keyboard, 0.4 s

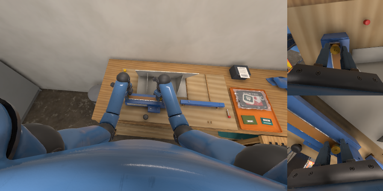R 118 806 404, 0 100 0, 74 0 67, 29. L -119 806 417, 0 100 0, 36 0 93, 32. Base. Camera 1711, 0 89 46, 100 0 0

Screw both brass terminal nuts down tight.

L> w2 q49 x1
